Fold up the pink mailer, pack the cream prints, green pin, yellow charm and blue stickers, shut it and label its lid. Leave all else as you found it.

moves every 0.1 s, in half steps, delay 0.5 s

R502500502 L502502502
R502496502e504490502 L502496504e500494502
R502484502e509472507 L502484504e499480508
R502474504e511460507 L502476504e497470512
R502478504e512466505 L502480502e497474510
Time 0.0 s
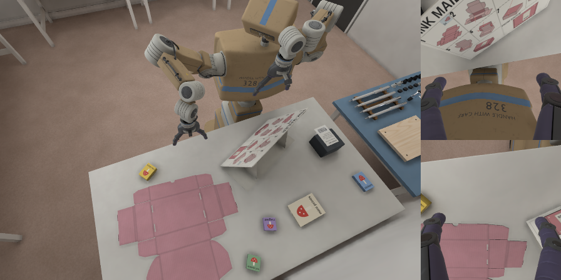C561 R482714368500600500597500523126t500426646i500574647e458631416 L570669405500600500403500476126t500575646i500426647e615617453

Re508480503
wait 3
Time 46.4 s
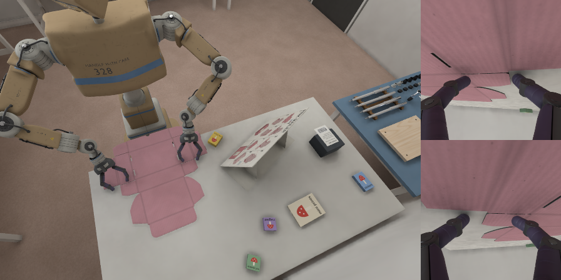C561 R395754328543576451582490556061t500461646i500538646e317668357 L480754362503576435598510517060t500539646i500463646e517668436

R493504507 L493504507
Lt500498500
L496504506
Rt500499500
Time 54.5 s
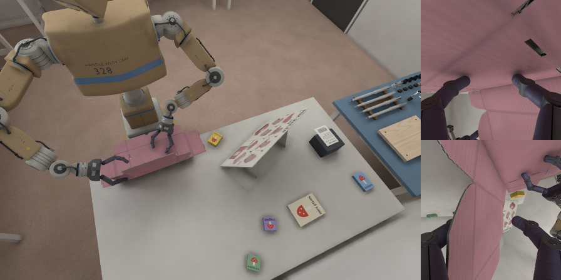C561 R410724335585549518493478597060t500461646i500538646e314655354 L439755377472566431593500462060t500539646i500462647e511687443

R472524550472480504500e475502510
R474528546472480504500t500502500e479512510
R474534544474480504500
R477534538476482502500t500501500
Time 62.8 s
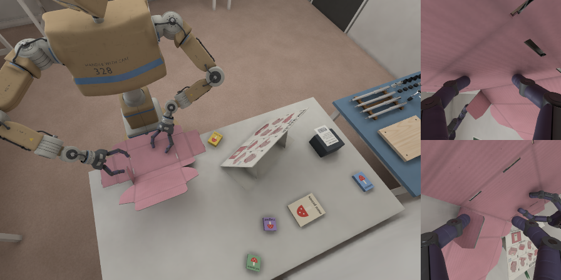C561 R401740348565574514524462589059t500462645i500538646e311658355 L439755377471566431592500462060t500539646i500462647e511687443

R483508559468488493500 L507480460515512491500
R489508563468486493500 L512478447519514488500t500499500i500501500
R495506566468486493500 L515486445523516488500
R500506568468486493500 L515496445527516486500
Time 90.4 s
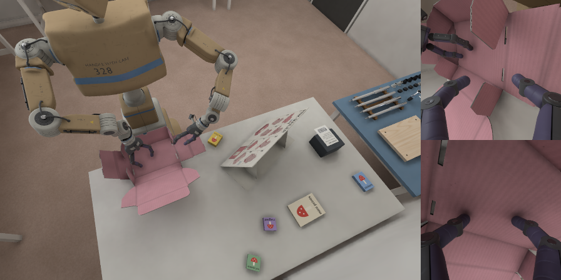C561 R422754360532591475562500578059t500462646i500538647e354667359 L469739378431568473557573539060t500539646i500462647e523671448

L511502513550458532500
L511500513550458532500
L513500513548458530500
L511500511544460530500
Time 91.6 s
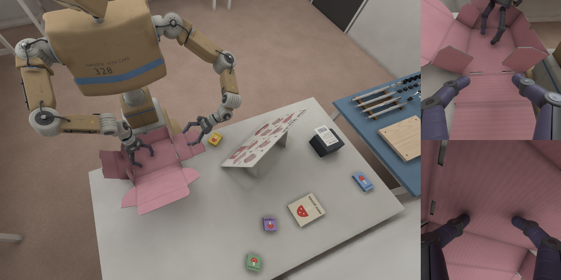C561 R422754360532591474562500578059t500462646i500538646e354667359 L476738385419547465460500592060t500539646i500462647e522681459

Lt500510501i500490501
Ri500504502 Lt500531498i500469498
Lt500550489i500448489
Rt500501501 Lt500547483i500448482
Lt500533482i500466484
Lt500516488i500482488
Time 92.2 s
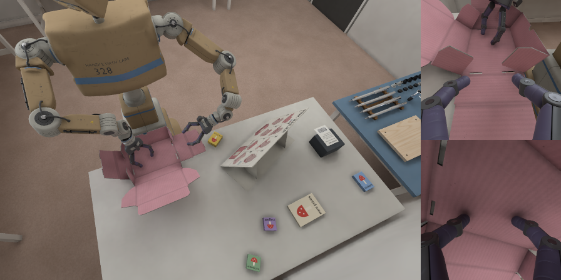C561 R423754360533591475562500578059t500461646i500538646e354667359 L476738385419547465460500592060t500539646i500462647e522681460

hold
hold
hold
L489522493
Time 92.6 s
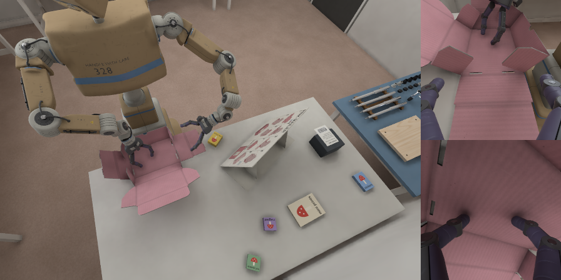C561 R423754360533591475562499578059t500461646i500538647e354667359 L476738385419547465460500592126t500585638i500416640e522681460

L477542486
Ri500505501 L471554482
L469556481
L463556481
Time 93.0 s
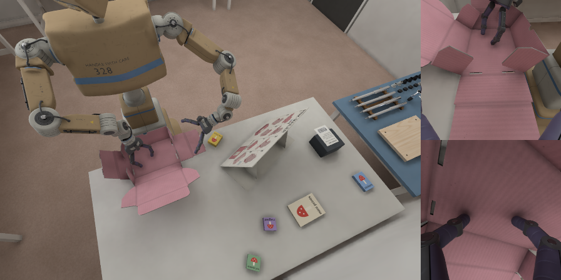C561 R423754360532591475562500578059t500462646i500538647e354667359 L476738385419547465460500592126t500601627i500400630e522681459

L459552481498498498500
L452544478
L450530478498500498500
L455518480
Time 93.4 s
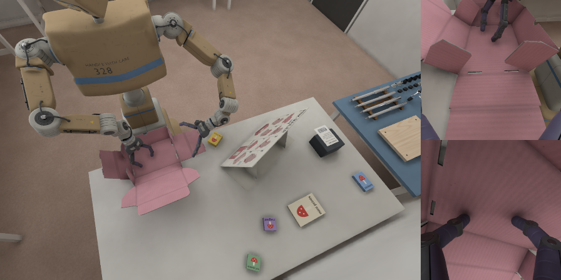C561 R422754360532591474562500578059t500462646i500538647e354667359 L472745382419547465460500592126t500601626i500399630e519685455

Rt500499500 L463508485
Ri500504502 L477502490
hold
Li500498499
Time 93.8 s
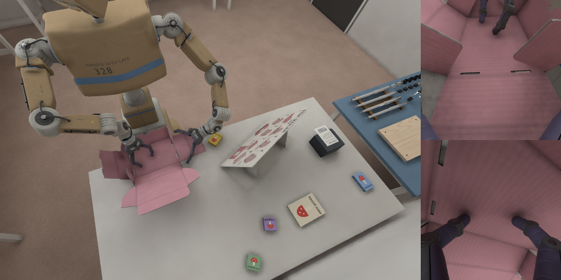C561 R422754360532591474562500578059t500462646i500538646e354667359 L463756378419546464460501592126t500601626i500399630e511691448

hold
Lt500498502i500503503
L496494498t500494505i500512509
Ri500506502 L496490498t500489508i500519513
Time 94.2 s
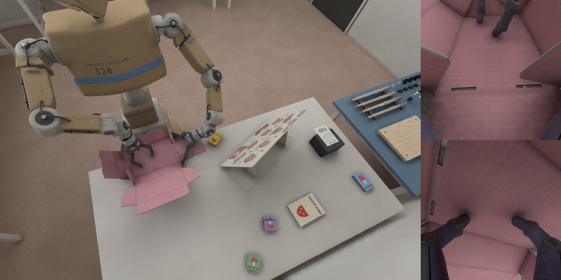C561 R423754360532591474562500578060t500461646i500538646e354667359 L456758375419547464460502592126t500601626i500399629e507693446

L494486500t500487509i500521513
Rt500501500 L494486500e509492507
L492486499t500487508i500516509
L492486499502500502500t500487508
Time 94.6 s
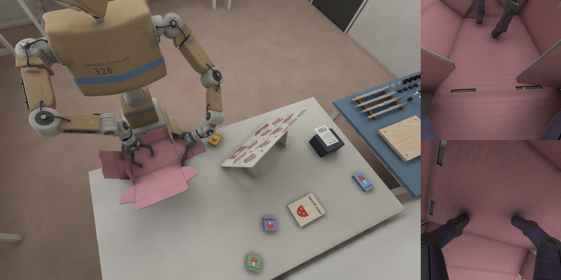C561 R423754360532591475562500578060t500461646i500537646e354667359 L456758375419547465461502592126t500602626i500396628e507693446

Ri500507502 L494484500i500513506
L494482500502500502500t500488508i500514506
L494484500t500492506i500509504
L496486502502500500500t500495504i500505502
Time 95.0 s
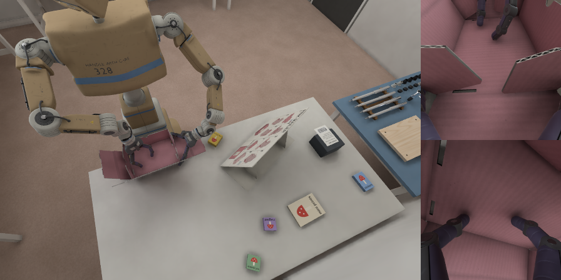C561 R423754360532591475562500578060t500461646i500537646e354667359 L456756375420547464460503592126t500597630i500407635e509692448

L496484502t500497502i500503501
Rt500501501 L498486502t500498501i500502501
Ri500508502 L498494502t500499501i500501501
L498504502t500501500i500501501
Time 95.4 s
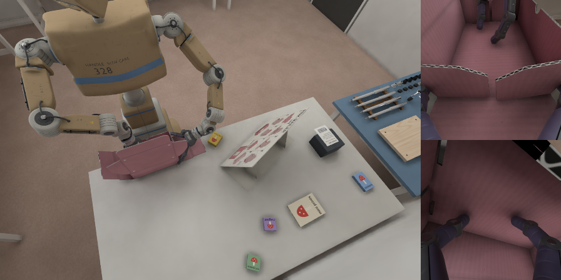C561 R423754360533591475562499578059t500461646i500537647e354667359 L456754376419547464460501592126t500591634i500411637e510692449

L498508500
L500508500i500502501
L500510502t500499500i500502501
L498510502
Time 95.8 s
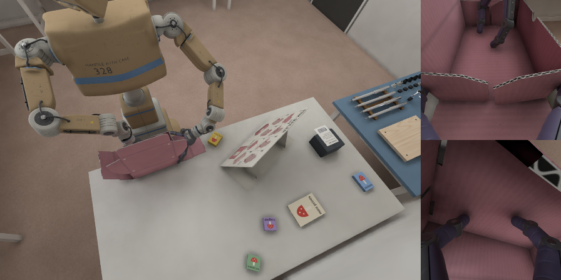C561 R423754360533591475562499578059t500461646i500537647e354667359 L456751376419547465460500592126t500591635i500410635e511691450

Ri500508501
Li500502501
Lt500496503i500505503
Lt500495503i500507504
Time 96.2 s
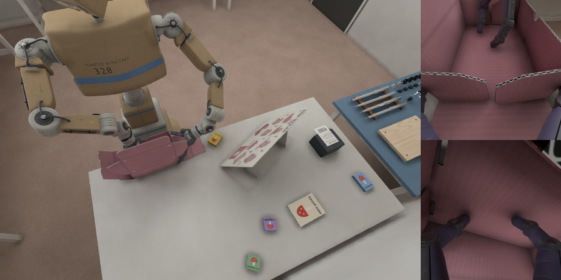C561 R422754359533591474562500578059t500462646i500538647e354667359 L456752376419547465460500592126t500593634i500408635e511691449

Lt500495504i500508505
Lt500496503
Li500507504
R498510504 Lt500497502i500506503
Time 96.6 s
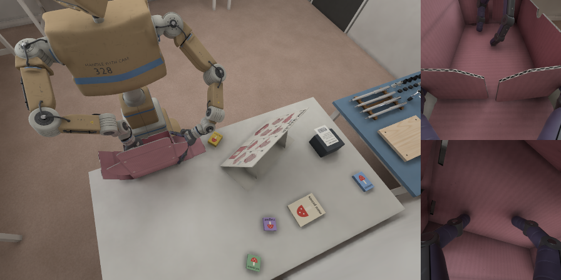C561 R422754359532591474563500578059t500462646i500538647e354667359 L456753376419547465460500592126t500594632i500408634e510692449

R496500502 Li500505503
R490476501500500500500t500499500 Lt500498501i500504502
R484448497500502496500 Li500503502
R479426490500504494500i500496499e472452480
R473414488501506492500i500493499e466442479
R467410485503510490500e453442480 Lt500496503i500505504
R461410483503512486500 Li500507504
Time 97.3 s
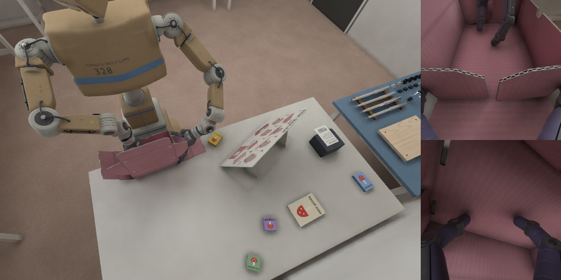C561 R422753359532591475562500578064t500462647i500543648e354667359 L456753376419547465460500592126t500594633i500408635e511692449

R450422478503516482500
R440436475506520480500
R432458474506522478500 Lt500497502
R428480476504524476500 Li500505503
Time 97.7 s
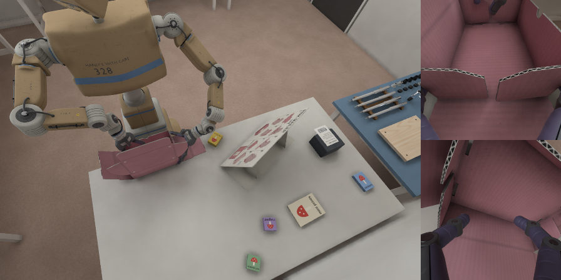C561 R417736357536589473565496576062t500461646i500540647e348657355 L456753376419547465460500592126t500594632i500408634e511692449

R421496480504524474500 Lt500498501i500504502
R417506483506524474500 Li500503502
R415510485506522472500 Li500503502
R417512489504522472500 Li500504503
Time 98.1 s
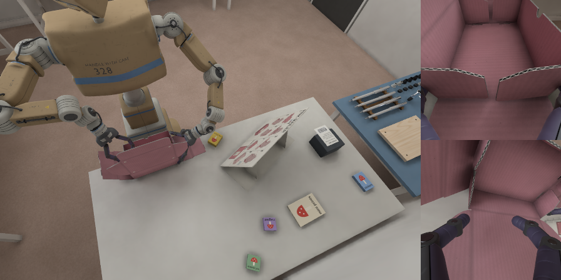C561 R406720352545585471573485567060t500461646i500538647e330649352 L456753376419547465460500592126t500594633i500408635e511691449

R416514493502522472500 Lt500496503i500506504
R416518493502522470500 Li500507504
R422526496503520468500 Lt500495503i500508505
R430534500501518468500 Lt500496502
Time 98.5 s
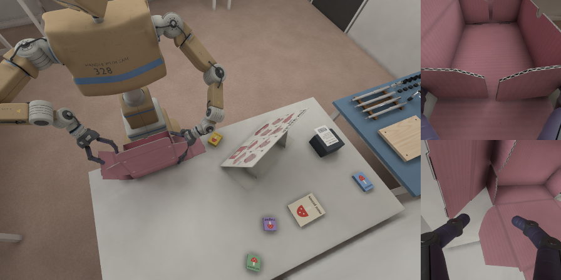C561 R389719348554577465579468551060t500461646i500538647e302654358 L456753376419547465460500592126t500594632i500408634e511691449

R446546504501516468500 Lt500497502i500506504
R463558509501514468500 Lt500498501i500505503
R487572513500510470500
R505580516500508472500e536574481 Lt500498501i500504502
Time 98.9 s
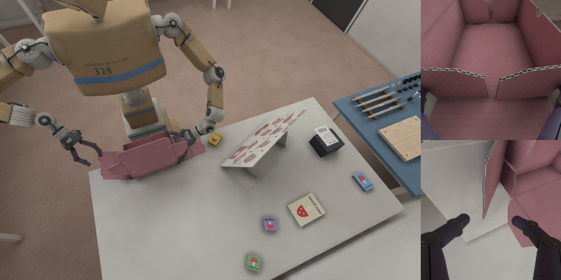C561 R371722346562566458578450537060t500461646i500538647e276658378 L456753376419547465460500592126t500594633i500408635e511691449

R515570517500506478500
R519552514499504486500 Lt500497502i500506503
R513532511 Lt500495504i500509505
R506512504500500498500 Lt500493505i500511506
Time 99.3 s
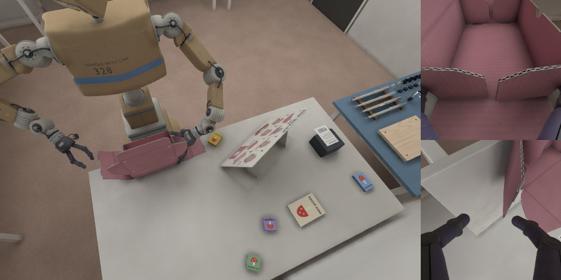C561 R361732347570552451569433527060t500461646i500538647e269660388 L456753376419547465460500592126t500594633i500408635e510691449

hold
Lt500495503i500509505
Lt500497502i500506504
Lt500499501i500504503
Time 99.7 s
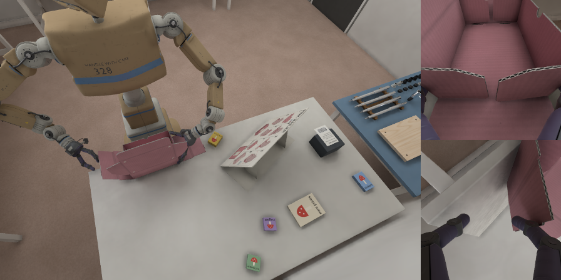C561 R364745349575541449559423525060t500461646i500538647e276674385 L456753376419547464460500592126t500594633i500409635e510692449

R502500502500500498500 Li500502502
R509494507507500487500 Lt500499500i500502501
R519486512512498477500 Li500502501
R527474510513492483500 Lt500499501i500502501
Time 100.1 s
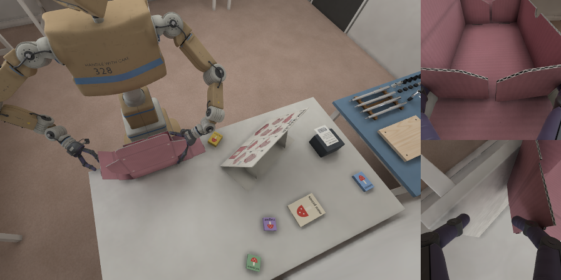C561 R365746349575541449559423525060t500461646i500538647e277675385 L456753376419547465460500592126t500592634i500410636e510691449

R534466507510488495500 Li500502501
R540464505507486509500 Lt500498502i500504502
R544464506505484518500 Li500503502
R547464510502482526500 Lt500498501
